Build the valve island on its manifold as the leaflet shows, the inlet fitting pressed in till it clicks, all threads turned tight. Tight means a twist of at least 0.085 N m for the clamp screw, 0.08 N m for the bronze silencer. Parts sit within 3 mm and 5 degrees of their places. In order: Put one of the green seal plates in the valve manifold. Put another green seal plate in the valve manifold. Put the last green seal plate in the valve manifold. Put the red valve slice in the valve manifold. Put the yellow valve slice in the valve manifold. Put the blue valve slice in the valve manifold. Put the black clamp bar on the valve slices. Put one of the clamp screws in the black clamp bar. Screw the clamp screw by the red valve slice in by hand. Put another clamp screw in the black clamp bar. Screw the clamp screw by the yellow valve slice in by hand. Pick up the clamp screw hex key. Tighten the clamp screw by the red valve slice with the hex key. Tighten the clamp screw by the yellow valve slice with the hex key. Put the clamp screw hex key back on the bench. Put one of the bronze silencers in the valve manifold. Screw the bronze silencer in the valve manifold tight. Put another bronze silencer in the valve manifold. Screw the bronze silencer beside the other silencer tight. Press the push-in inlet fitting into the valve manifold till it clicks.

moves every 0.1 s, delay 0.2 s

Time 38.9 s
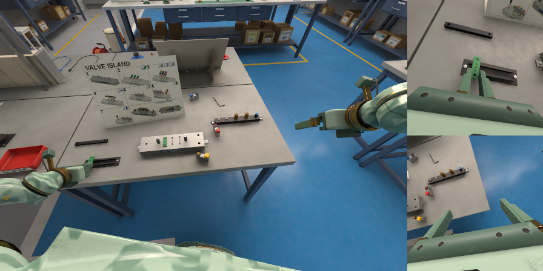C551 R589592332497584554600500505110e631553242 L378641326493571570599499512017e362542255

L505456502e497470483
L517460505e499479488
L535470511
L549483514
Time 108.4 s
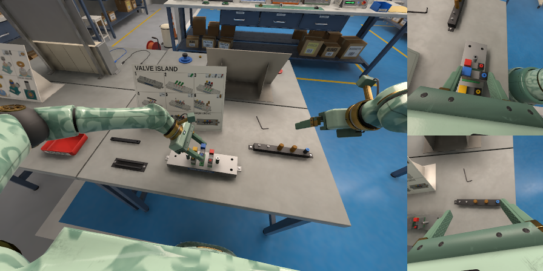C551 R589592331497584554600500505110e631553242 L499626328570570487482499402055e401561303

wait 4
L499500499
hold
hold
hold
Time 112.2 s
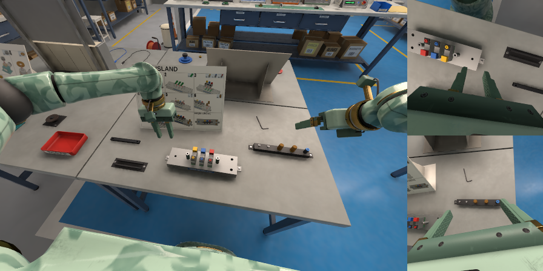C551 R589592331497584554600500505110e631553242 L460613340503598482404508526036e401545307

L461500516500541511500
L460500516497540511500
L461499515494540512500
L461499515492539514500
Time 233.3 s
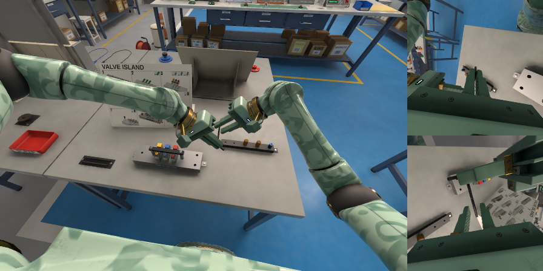C551 R512601336431571511430430513022e583590272 L512601319570570488430571510004e409534312

hold
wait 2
L499500500500500500516
hold
hold
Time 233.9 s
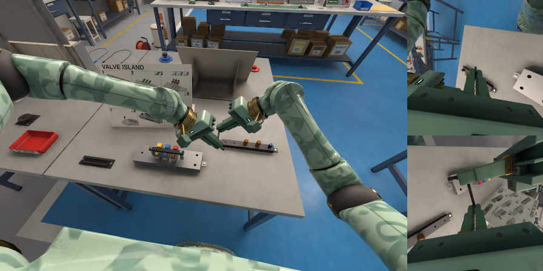C551 R512601336431571511430430512005e583590272 L512601319570570488430571510006e408534312

R500500500
L495493500
L485484502501500500500
L476482504507507503510
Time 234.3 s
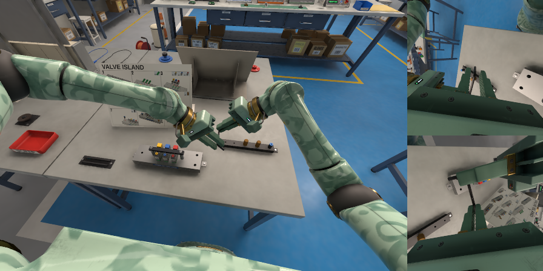C551 R512601336431571511430430513005e582590272 L510599319570570488430571510020e407534311

R499499499 L472490505518520510500
L474500507527530512500
L478508509533535510500
L481512509535537506500
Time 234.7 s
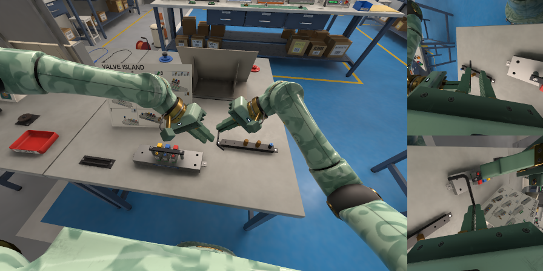C551 R512601336431571511430430513005e582590272 L499596322558581491432554550027e402530308

L480512510535539503500e488507494
L477512512533541503500
L475511513531541505500
L472511515531541509500
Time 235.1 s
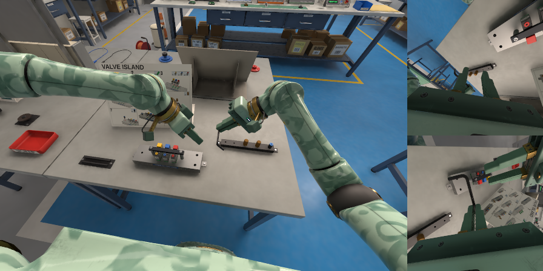C551 R512600336431571511430430513005e583589272 L492600326553585500468520593030e397532306

L468510517532540512500
L465510519532539514500
L462508520532538516500e485499488
L458507521530540519500
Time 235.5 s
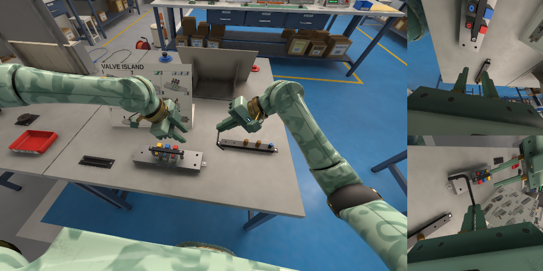C551 R512600336431571511430430513005e583589272 L479605333543589513525475593030e391535302

L456504520526540521500
L452504520523539526500
L451502520522536529500
L450500520525534531500
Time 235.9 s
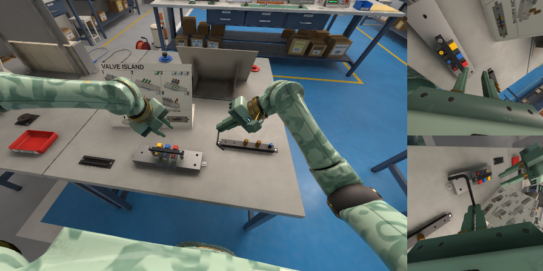C551 R512600336431571511430430513005e583589272 L458608343525592530583463542030e384534296

L451498520528532530500
L459497517526527524500
L470496513522520516500
L483497508515512509500
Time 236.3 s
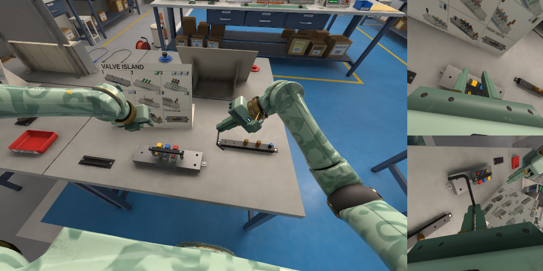C551 R512600336431571511430430513005e583589272 L441607351510584554599490497030e377536288

L493499504507505504500
hold
hold
L500499499
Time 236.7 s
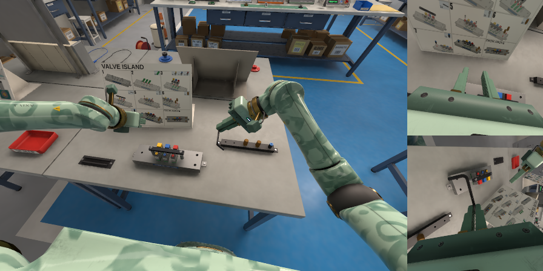C551 R512600336431571511430430513005e583589272 L437606353510577563599499485030e374538284

B501501503
B503502513
B507505528
B511508542
B514511555
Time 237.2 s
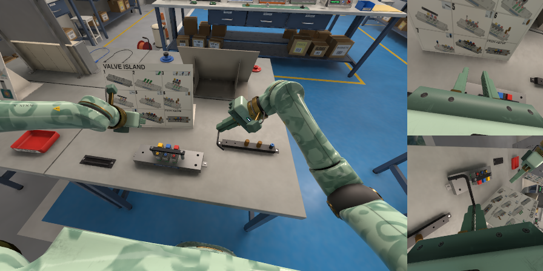C551 R512600336431571511430430513005e581590274 L437606353510577563599499486030e372538283

B516513565
B518515572
B519516575
B519516575
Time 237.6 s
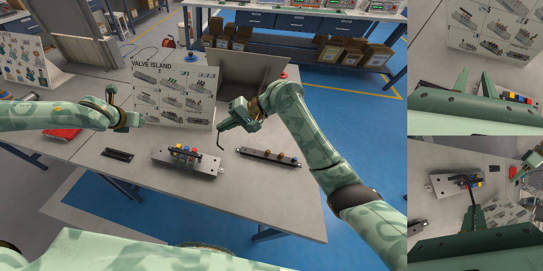C551 R512600336431571511430430513005e580589276 L437606353510577563599499486030e371538282

B518515572
B516513565
B514511554
B511508542
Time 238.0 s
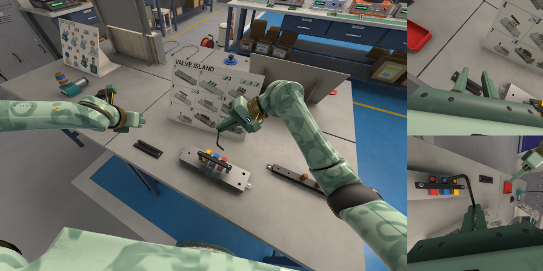C551 R512600336431572511430430513005e581589275 L437606353510577563599499486030e372537282

B507505528
hold
hold
hold
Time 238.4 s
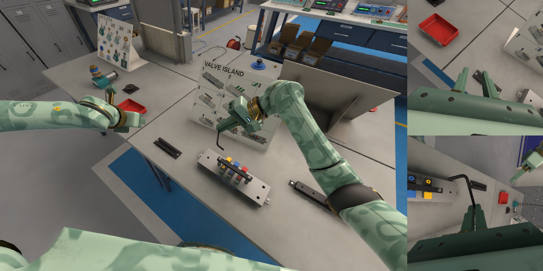C551 R512600336431572511430430513005e583589272 L437607353510577563599499485030e374537283

hold
hold
hold
hold
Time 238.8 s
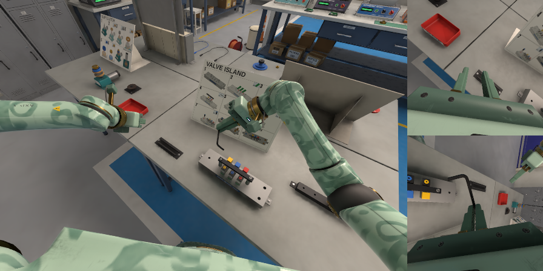C551 R512600336431571511430430513005e583589272 L437606353510577563599499486030e374538284

R516505500500501497500
R534511500499502493500
R550517500498503491500
R560520500497503489500e528493489
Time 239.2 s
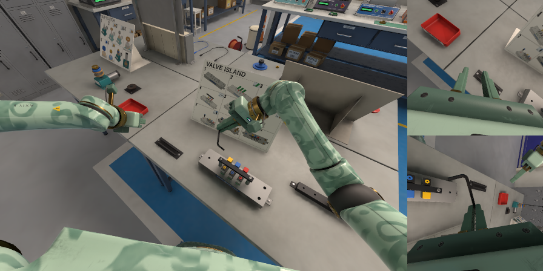C551 R516602336433573512428432513005e587589271 L437606353510577563599499486030e374538284

R564522500497503487500e527493488
R565522500497503486500e526491489
R566522500497503486500e524491489
R565522500497503487500e520491490
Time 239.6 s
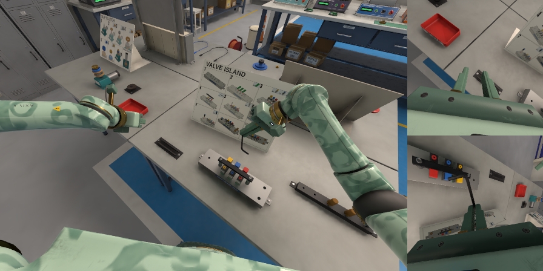C551 R541610336447584511418445519005e598586266 L437606353510577563599499486030e374538284

R565522500497504487500e518492490
R565521500497504487500e515492492
R566521500497504487500e513492494
R566521500496504487500e510492497
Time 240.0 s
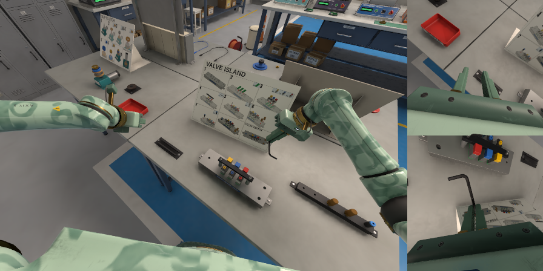C551 R572621336465593509410464526005e606582262 L437606353510577563599499486030e374538284

R565521500496504487500e507493500
R566520500496503487500e504493502
R565520500497503487500
R565521500497503487500
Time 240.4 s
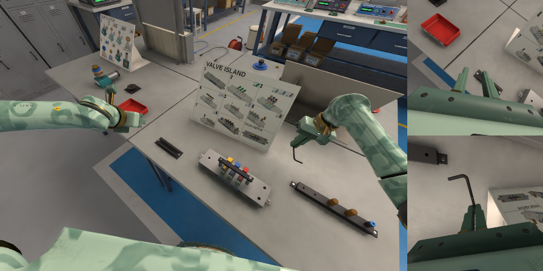C551 R596629336480598505407480532005e609579261 L437606353510577563599499486030e374537284

R558524500497503488500
R547526500497503490500
R528527500499502493500
R510526500
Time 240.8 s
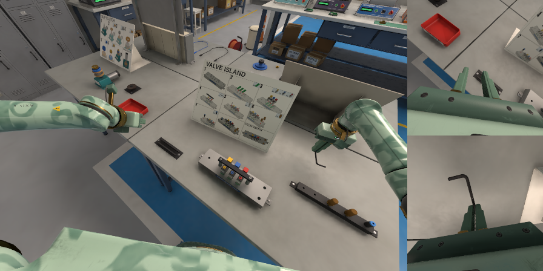C551 R621638336496600499407497536005e607576266 L437606353510577563599499486030e374538284

R501521500
R498514501
R499506501
hold
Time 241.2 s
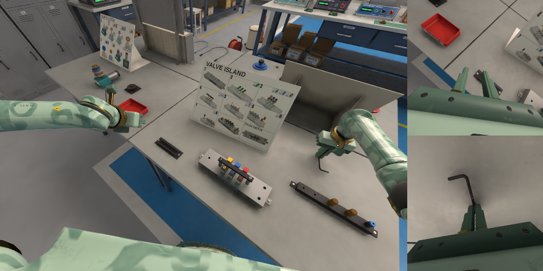C551 R626648335501600499407501537005e604577269 L437606353510577563599499486030e374537284

R500500500
hold
R499500500499500500516
hold
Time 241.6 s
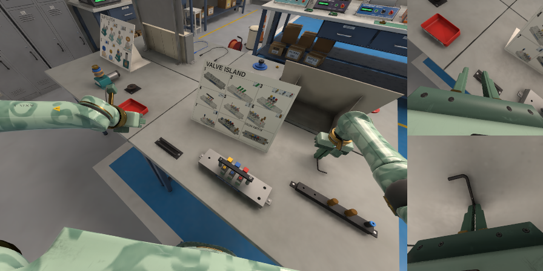C551 R626649336501600499407501537005e604577269 L437606353510577563599499486030e374538284

hold
hold
R501498499501499500500
R501485498500497499500
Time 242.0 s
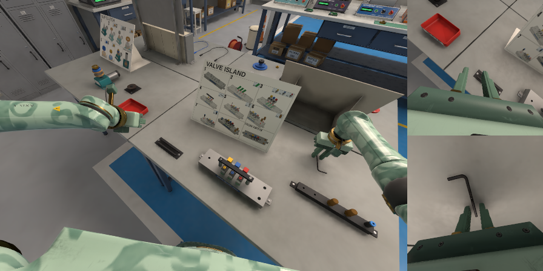C551 R626649336501600498407501537021e603577270 L437606353510577563599499486030e374538284

R502472497500491499513
R506469493501474497500
R509474489501457495500
R510480486501447494500
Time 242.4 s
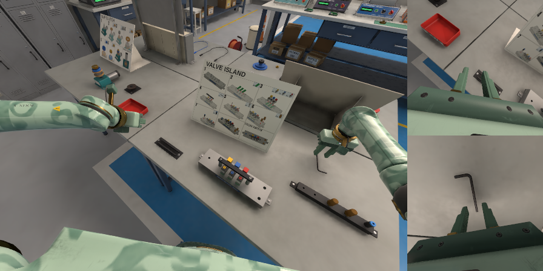C551 R627640334503600500402503521034e609576265 L437606353510577563599499486030e374538284

R509484485501445495500
R506486483501444496500
R501486481501444496500
R497488477499443496500
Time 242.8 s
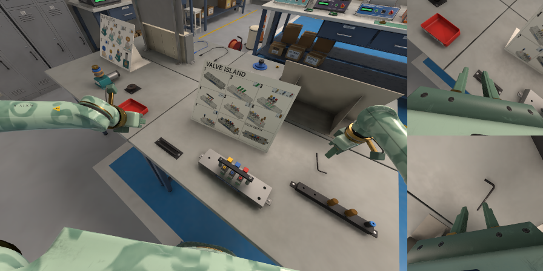C551 R630633328508599506416510447034e617576253 L437606353510577563599499486030e374538284

R494490475497444496500
R490491472497444496500
R487492469497443496500
R485494466497444497500
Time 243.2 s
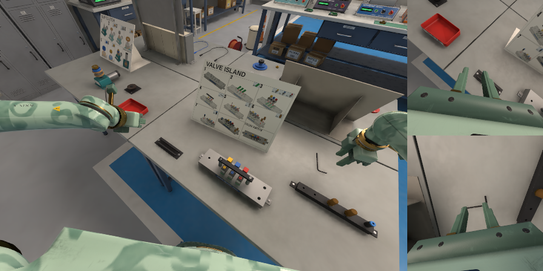C551 R628629318508599510483511402034e624572240 L437606353510577563599499486030e374538284

R482494463496444498500
R479495460495443500500
R477496457494443500500
R477497456494445500500
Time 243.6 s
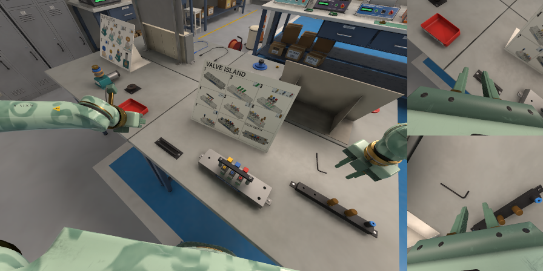C551 R621626303503600508560505420034e630565227 L437606353510577563599499486030e374538284

R478499457493448499500
R484505469495462499500
R491510482497477500500
R496509492498490500500
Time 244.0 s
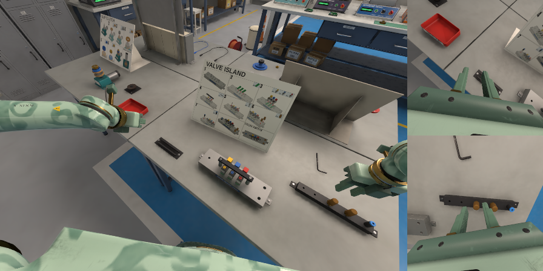C551 R612626287501600501598499478034e634556219 L437606353510577563599499486030e374538284

hold
R500500499
hold
hold
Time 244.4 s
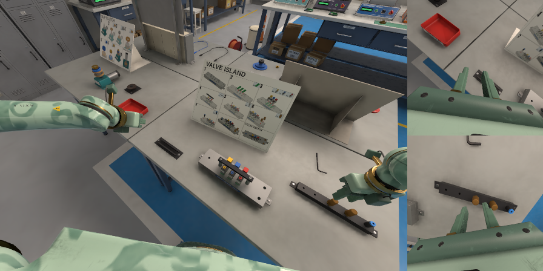C551 R611629285501600499599499487034e633556219 L437606353510577563599499486030e374538284

hold
hold
R499500501
hold
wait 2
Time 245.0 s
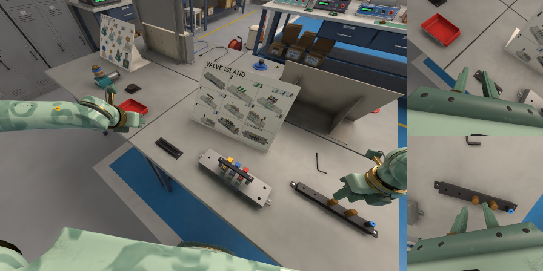C551 R611629285501600499599499487034e633557219 L437606353510577563599499486030e374538284

R500508500
R501517500
R500522500
R500521500
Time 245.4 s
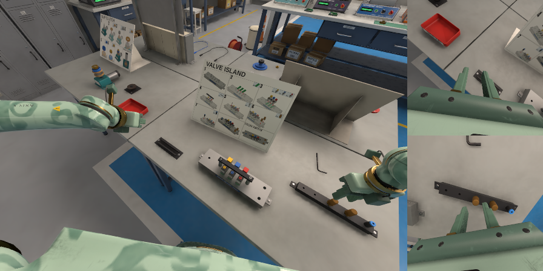C551 R611631285501600499599499486034e633559219 L437606353510577563599499486030e374538284

R500517499
R500513499
hold
R500502500
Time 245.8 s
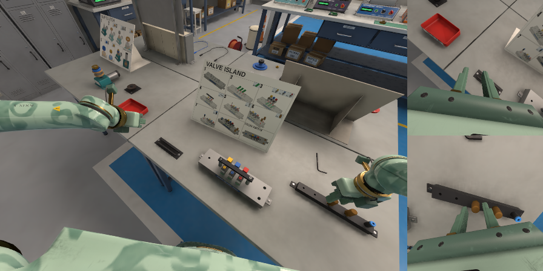C551 R611639285501600499599499487034e631564219 L437606353510577563599499486030e374537284

hold
hold
R500499500500500500467
hold
hold
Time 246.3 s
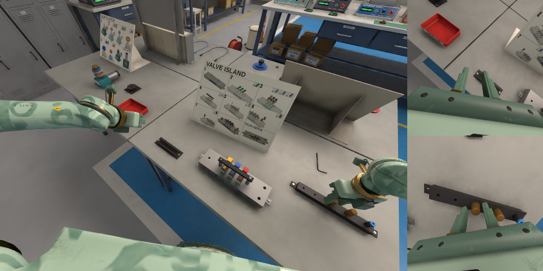C551 R611640285501600499599499487034e631564219 L437606353510577563599499486030e374538284

hold
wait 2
R500497499
R500486500
R498473500500498500500
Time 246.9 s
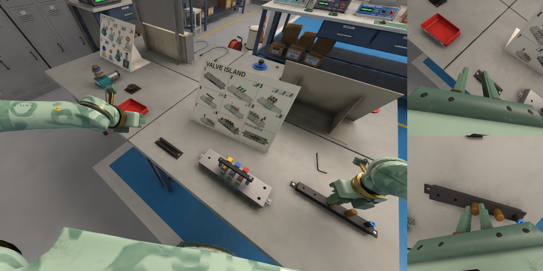C551 R611640285501600499599499487018e631564219 L437606353510577563599499486030e374538284

R487467503500490500500
R473469506500479500500
R458480509500467500500
R447491512499458500500
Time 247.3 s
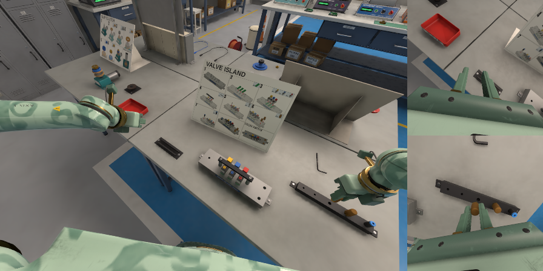C551 R606628287501600500600499501018e632560221 L437606353510577563599499486030e374538284

R441498514499454500500
R440499514500453501500
R440499513500452501500e472534538
R440500513500453501500e468531539
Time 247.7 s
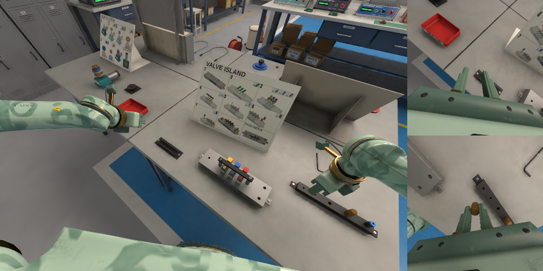C551 R583626292501600499580500560018e625574234 L437606353510577563599499486030e374538284

R444502513500456501500e466526538
R450505512501460501500e467522532
R467510507501474500500e475518516
R483513503501488500500
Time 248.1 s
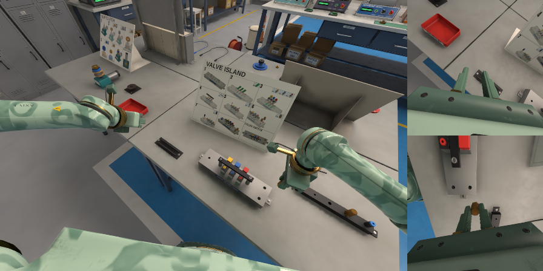C551 R560626298500600499527500596018e612585249 L437606353510577563599499486030e374537284

R496510500500497500500
R500504499
hold
hold
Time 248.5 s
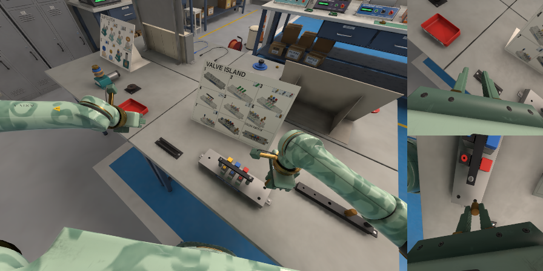C551 R556631299501600500516500599018e607589251 L437606353510577563599499486030e374538284

R500503500
R500507500
R500509500
R500509499
R500509499
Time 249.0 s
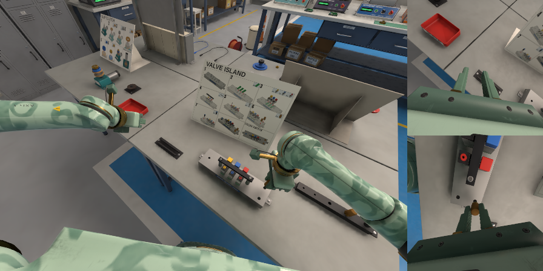C551 R556633299501600500516500599018e607590250 L437606353510577563599499486030e374538284

R500509500
R500506500
hold
hold
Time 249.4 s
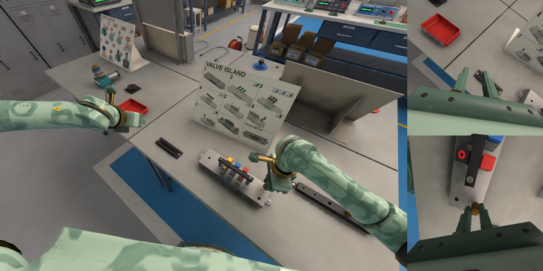C551 R556636299501600499516501599018e606592248 L437606353510577563599499486030e374538284

hold
R500500500
R500501500501504500500
R500502501501524500500e498503498
R501502501500547500500
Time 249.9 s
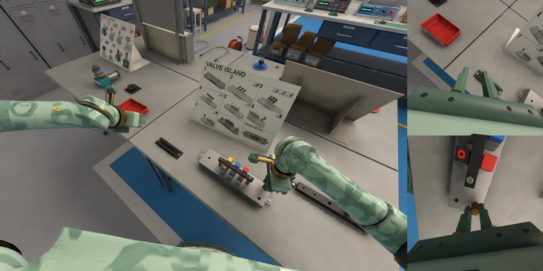C551 R556637299501600499517500599018e606592248 L437606353510577563599499486030e374538284

R501502501500559500500e499501499
R501502500500562500500
R501502500500562500500e499501499
R501502500500562499500
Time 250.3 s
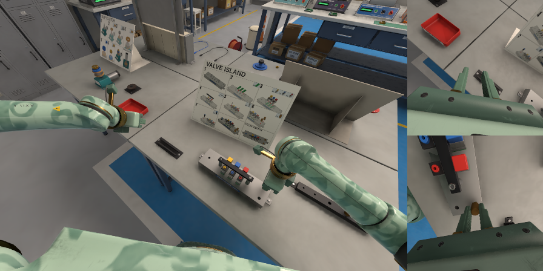C551 R556637299500600500573500568018e606592248 L437606353510577563599499486030e374538284

R501502500500562500500
R501502500500563500500e499501500
R500502500500562500500
R500502500500561500500e498502500
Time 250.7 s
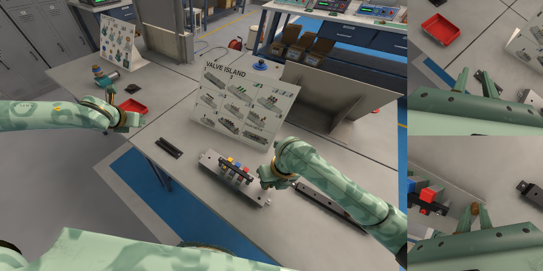C551 R556637299501600500597500475018e606592248 L437606353510577563599499486030e374538284

R500502500500563500500
R500502500500563500500
R500502500499562500500e499501500
R500502500500562500500
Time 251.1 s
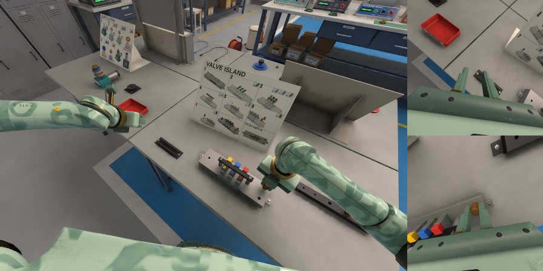C551 R556637299501600500543500410018e606591248 L437606353510577563599499486030e374538284

R500502500500561500500
R500502500500562500500e499501499
R500502500500562500500
R500502500500563500500
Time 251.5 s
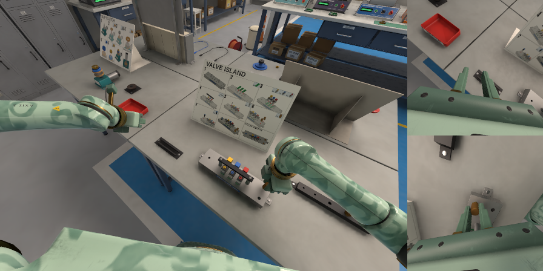C551 R556637299501600500468500405018e606591248 L437606353510577563599499486030e374537284

R500502500500562500500e499501499
R500502501500560500500
R500502501500554500500
R500502501500543500500
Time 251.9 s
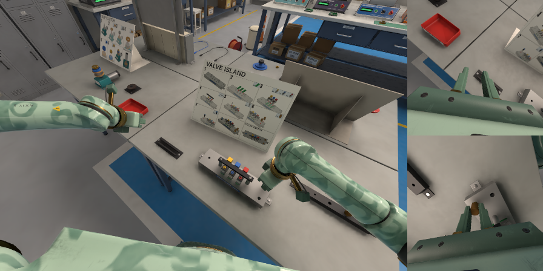C551 R556637299501600500403501476018e606591249 L437606353510577563599499486030e374538284

R500502501500525500500e498503498
R500502501500510500510
hold
hold
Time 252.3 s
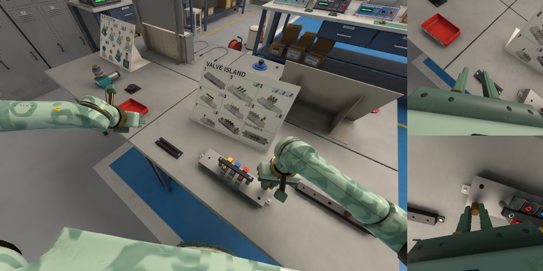C551 R556637299501600499401501515018e606591249 L437606353510577563599499486030e374538284

hold
hold
hold
hold
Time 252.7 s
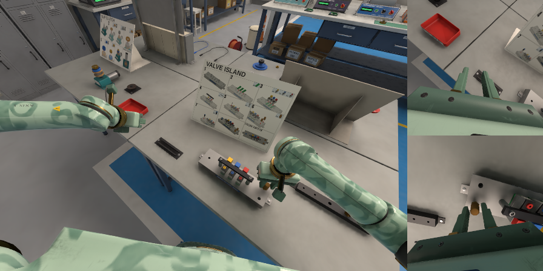C551 R556637299501600499401501516028e606591248 L437606353510577563599499486030e374538284

R500500499500475500500
R500499499500451500500
R500499500500440500500e500501499
R500499500500439500500
